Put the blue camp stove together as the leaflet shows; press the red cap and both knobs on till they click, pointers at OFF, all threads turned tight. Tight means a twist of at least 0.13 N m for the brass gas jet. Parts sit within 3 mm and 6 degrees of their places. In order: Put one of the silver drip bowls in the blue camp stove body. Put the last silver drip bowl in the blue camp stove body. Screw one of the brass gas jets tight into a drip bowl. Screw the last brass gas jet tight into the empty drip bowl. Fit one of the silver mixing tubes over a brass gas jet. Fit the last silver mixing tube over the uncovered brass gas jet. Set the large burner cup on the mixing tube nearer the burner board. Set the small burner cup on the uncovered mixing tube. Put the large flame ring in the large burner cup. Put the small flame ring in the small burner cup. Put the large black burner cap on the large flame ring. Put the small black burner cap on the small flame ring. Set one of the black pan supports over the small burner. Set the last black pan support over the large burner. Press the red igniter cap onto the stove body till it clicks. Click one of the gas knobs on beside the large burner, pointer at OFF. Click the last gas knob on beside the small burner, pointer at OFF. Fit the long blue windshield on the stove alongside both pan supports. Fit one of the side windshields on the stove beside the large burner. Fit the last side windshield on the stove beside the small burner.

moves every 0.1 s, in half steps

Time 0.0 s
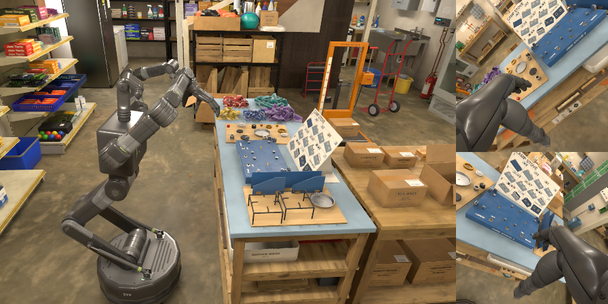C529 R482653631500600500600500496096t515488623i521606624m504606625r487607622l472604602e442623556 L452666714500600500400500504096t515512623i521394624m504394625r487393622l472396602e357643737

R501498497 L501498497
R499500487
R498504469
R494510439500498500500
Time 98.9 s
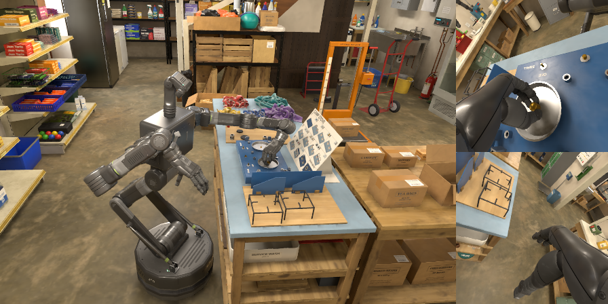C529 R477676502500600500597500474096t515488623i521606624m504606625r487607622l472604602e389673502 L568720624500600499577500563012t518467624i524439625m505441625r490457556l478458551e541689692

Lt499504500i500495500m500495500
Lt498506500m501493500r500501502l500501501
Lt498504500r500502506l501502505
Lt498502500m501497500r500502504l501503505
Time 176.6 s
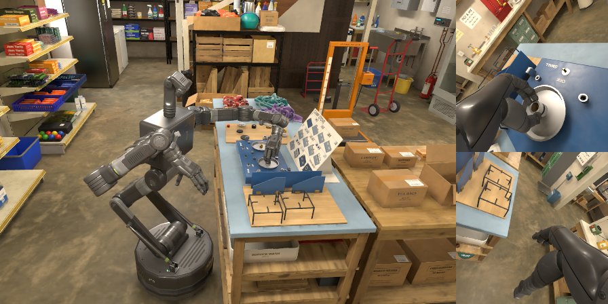C529 R477676502500600500597500474096t515488623i521606624m504606625r487607622l472604602e389673502 L569715624499600492540508591020t515471624i524436625m506436624r490457556l478459551e538683709

Lt500501500i500499500m500499500
Lt500501500i500499500
Lt500502500i500498500m500498500
Lt500502500i500498500m500498500
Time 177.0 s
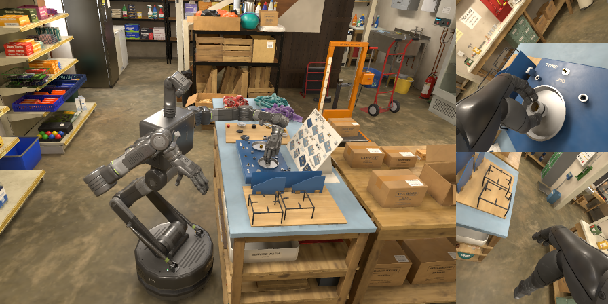C529 R477676502500600500597500474096t515488623i521606624m504606625r487607622l472604602e389673502 L569715624499600492540507591024t515473624i524433625m506434625r490457556l478459551e538683709

Lt500504500i500496500m500496500
Lt500503500i500497500m500496500r500501501l500501501
Lt500503500i500497500m500496500r500500503
Lr500502506l500501504
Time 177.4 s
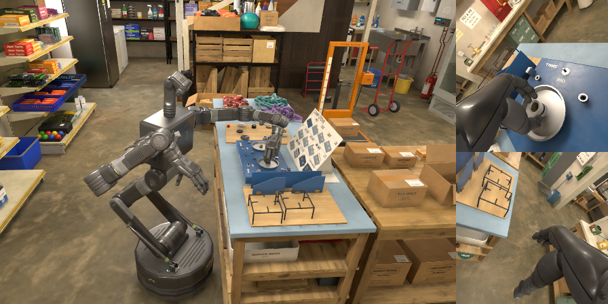C529 R477676502500600500597500474096t515488623i521606624m504606625r487607622l472604602e389673502 L569715624499600492540508591032t515477624i524429625m506430625r490457558l478459552e538683709

Lr500501504
Lr500503504l501501506
Lr500502503
Lm500499501r500501503l501501504
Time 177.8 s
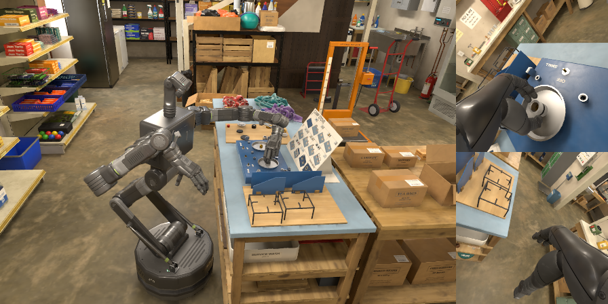C529 R477676502500600500597500474096t515488623i521606624m504606625r487607622l472604602e389673502 L569715624499600492540508591033t515477624i524429625m506429625r490461564l479461558e538683709

L498496501r500500502l500500502
L498490501i500499500r500500502
L498480501r500499502
L499472503
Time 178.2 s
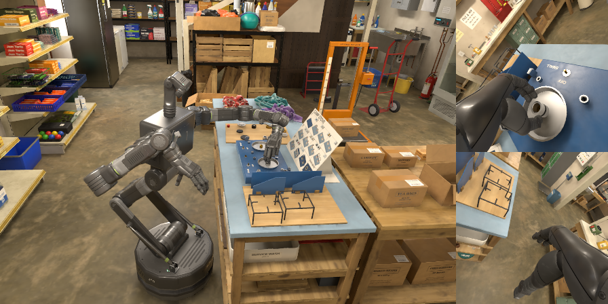C529 R477676502500600500597500474096t515488623i521606624m504606625r487607622l472604602e389673502 L569712624499600492540508591034t515477624i524428625m507428626r490460566l478461559e538683709

L500466507t500504501i499497501m500497500
L499464526500496500500
L500464551502490499500t500503500i500498500
L503476587502482499500
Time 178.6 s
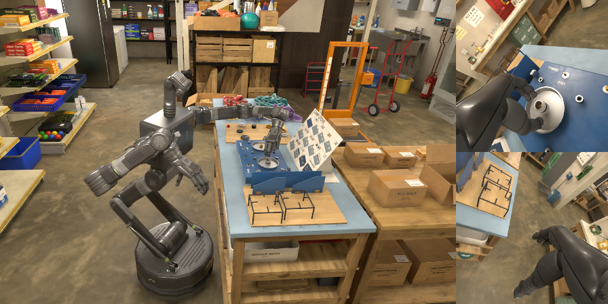C529 R477676502500600500597500474096t515488623i521606624m504606625r487607622l472604602e389673502 L569706630500600493536507593040t515481624i524426626m507425626r490459567l478461559e537680712

L505490614502478499500e456496589
L505502630503472501500e445494598
L506504634503468501500
L506506634504466502500
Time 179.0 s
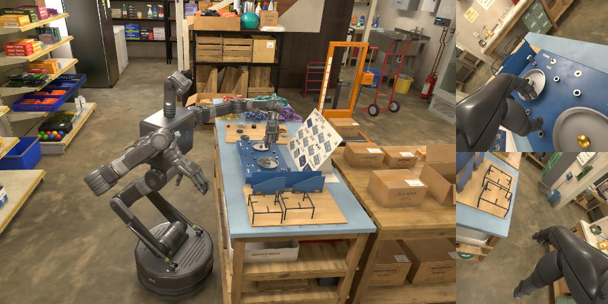C529 R477676502500600500597500474096t515488623i521606624m504606625r487607622l472604602e389673502 L570706655501600494517505598041t515481624i524426625m507425626r490459567l478461559e526679730

L506504634504464502500
L506504634504462502500
L506504631505462501500
L506504631505464501500
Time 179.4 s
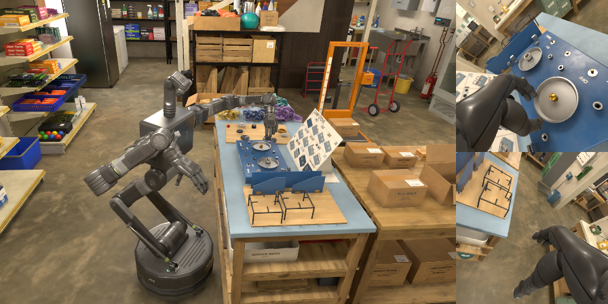C529 R476676502500600500597500474096t515488623i521606624m504606625r487607622l472604602e389673502 L572707681501600497492503600041t515481624i524426625m507425626r490459567l478461559e512679745

L507506629503466501500
L508508630503468501500
L508512626504470502500
L507526613504476502500
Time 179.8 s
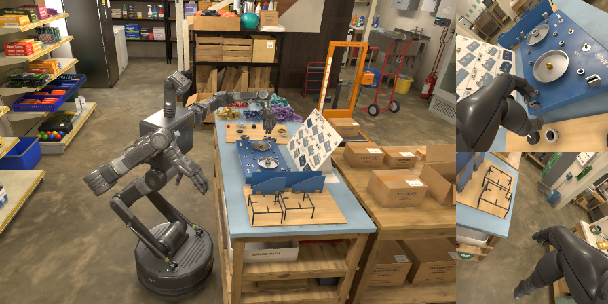C529 R476676503500600500597500474096t515488623i521606624m504606625r487607622l472604602e389673502 L573710707500600499470501595041t515481624i524426625m507425626r490459567l478461559e499678754

L505540590503482501500
L503544556503490501500
L501536525
L500520504500498500500
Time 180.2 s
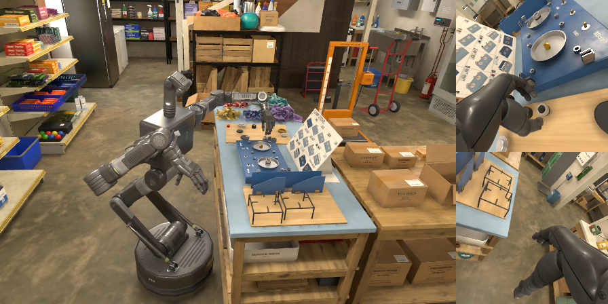C529 R476676503500600500597500474096t515488623i521606624m504606625r487607622l472604602e389673502 L573718717500600500464500593041t515481624i524426625m507425626r490459567l478461559e494677756

hold
hold
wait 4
L502498496
hold
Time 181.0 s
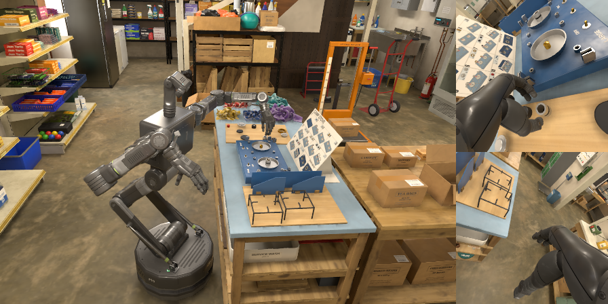C529 R476676503500600500597500474096t515488623i521606624m504606625r487607622l472604602e389673502 L573718717500600500464500593041t515481624i524426625m507425626r490459567l478461559e493677756

hold
hold
L499510498
L498524497
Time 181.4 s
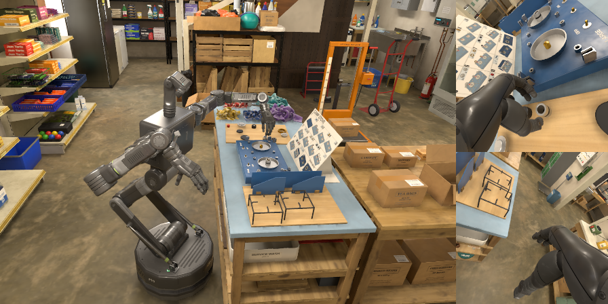C529 R476676503500600500597500474096t515488623i521606624m504606625r487607622l472604602e389673502 L574719717500600500464500593041t515481624i524426625m507425626r490459567l478461559e494677756

L499536498
L499538498t500497500i500503500m500503500
L500532500t500491500i500508500m500509500
L499524498t501498500i500501500m500501500
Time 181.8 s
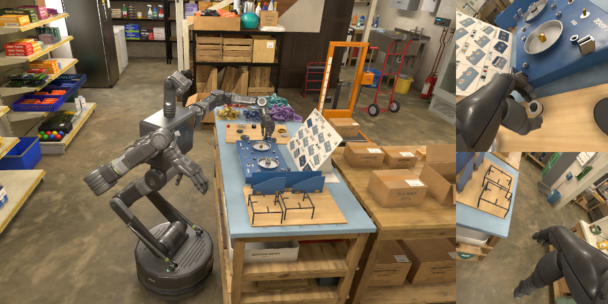C529 R476676503500600500597500474096t515488623i521606624m504606625r487607622l472604602e389673502 L573726717500600500464500593031t515476624i524430625m507430626r490459567l478461559e493677756

L502512499t501493499i499503500m500503499r500500498l500500499
Lt500498500i500504500m500504500r500500499l501500500
Lt500497500i500505500
L499498498t500498501i500505500m500505500r500500501l500500501
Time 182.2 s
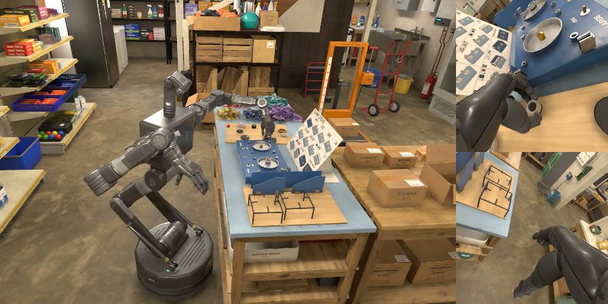C529 R476676503500600500597500474096t515488623i521606624m504606625r487607622l472604602e389673502 L574727717500600500464500593025t515473624i524434625m507434626r490459566l479461559e493677756

Lt500497501i500503500m500503500
Lt499500500i500501500m500502499
Lt500493498i500503499m500504498r500500499l500500499
L500494500t501487496i499506498m499507497r500500497l501500497
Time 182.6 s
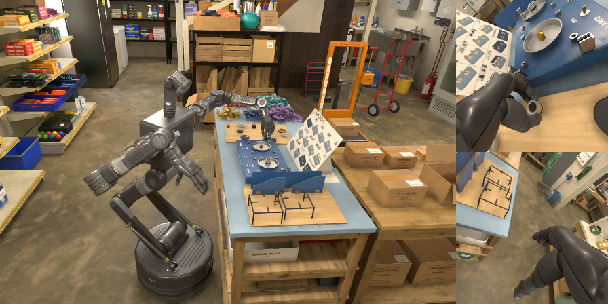C529 R476676503500600500597500474096t515488623i521606624m504606625r487607622l472604602e389673502 L573727716500600500464500593022t515473624i524436625m507435625r490459566l478461559e493677756

L500484500t502484495i499507498m499508497
L501464497r500500497l501499497
L499438491t501484495i499508498m500509497r500500497l501500498
L495418473t501485496l500500498
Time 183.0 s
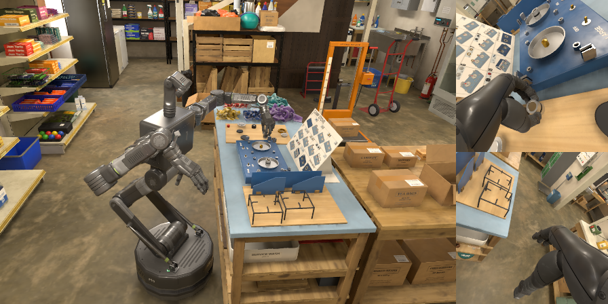C529 R476676503500600500597500474096t515488623i521606624m504606625r487607622l472604602e389673502 L573719716500600500464500593020t515471624i524436625m506435625r490460562l479460556e493677756

L488410449t501490497i499506498m500507498r500500497l500500498
L481424421l500500498
L475446396m500506498r500500497l500499498
L473470381i499505499l500499498
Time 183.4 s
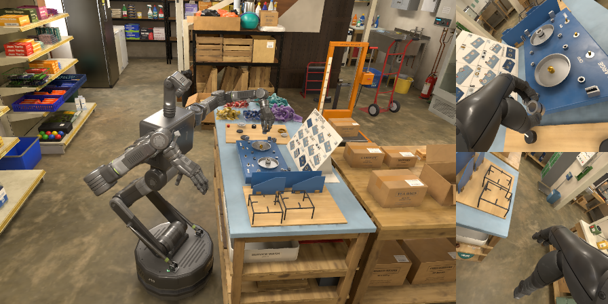C529 R476676503500600500597500474096t515488623i521606624m504606625r487607622l472604602e389673502 L569706699500600500464500593020t515472624i524437625m506436625r491460559l479460553e496677755

L471488378
L470500380r499499498l500499498
L473510393
L480518416e530504484
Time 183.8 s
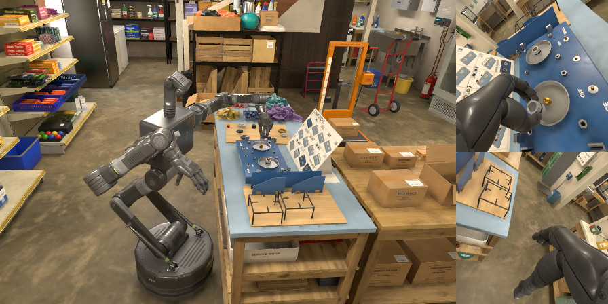C529 R476676502500600500597500474096t515488623i521606624m504606625r487607622l472604602e389673502 L564706677500600500464500593020t515472624i524437625m506436625r490459557l478458551e503678751

L489524451r500498499e516500492
L494520478e505498497
hold
hold
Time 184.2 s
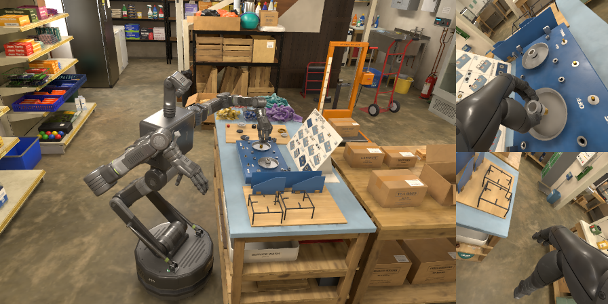C529 R476676502500600500597500474096t515488623i521606624m504606625r487607622l472604602e389673502 L563710672500600500464500593020t515472624i524437625m506436625r490457556l478458551e505678750

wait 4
L501500502
hold
hold
hold
L500500500
L501502497
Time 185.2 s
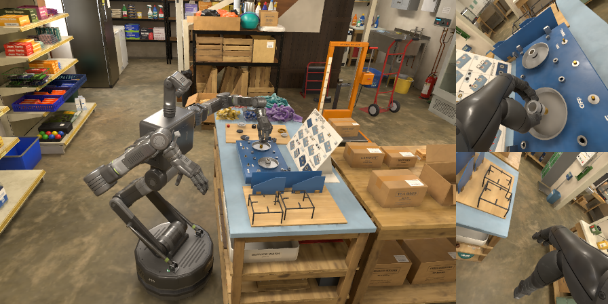C529 R476676502500600500597500474096t515488623i521606624m504606625r487607622l472604602e389673502 L563710673500600500464500593020t515472624i524437625m506436625r490457556l478458551e505678750

L501506497
L499510498
L500510500
L500510500
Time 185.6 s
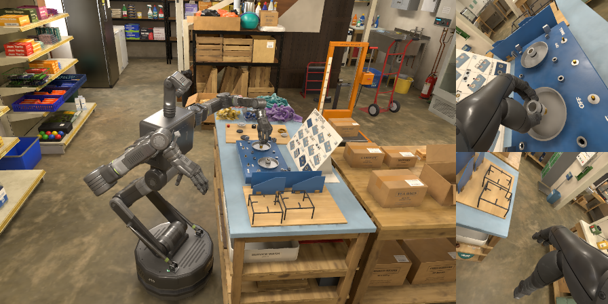C529 R476676502500600500597500474096t515488623i521606624m504606625r487607622l472604602e389673502 L563712672500600500464500593020t515472624i524437625m506436625r490457556l478458551e505679750

L500510500
L500512500
L500510500
L500510500
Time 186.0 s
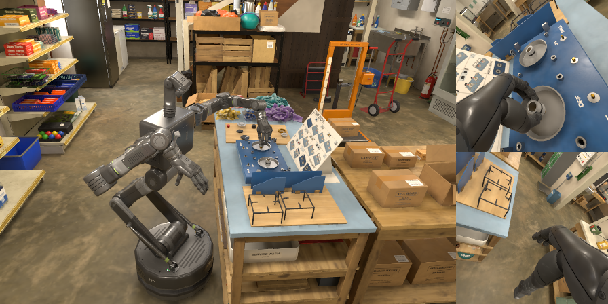C529 R476676502500600500597500474096t515488623i521606624m504606625r487607622l472604602e389673502 L563714672500600500464500593020t515472624i524437625m506436625r490457556l478458551e504679751

L500510500
L500512500
L500512500
L500512500
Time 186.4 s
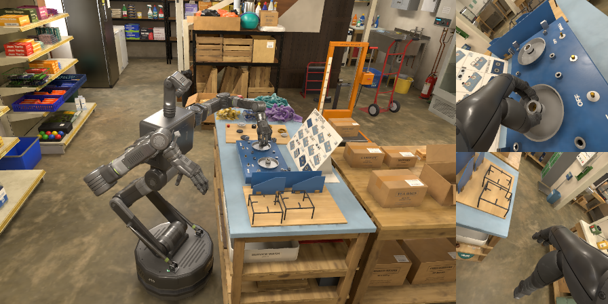C529 R476676502500600500597500474096t515488623i521606624m504606625r487607622l472604602e389673502 L563717672500600500464500593020t515472624i524437625m506436625r490457556l478458551e504679751

L500508500
L500498500t500486497i499506498m500506498
hold
hold
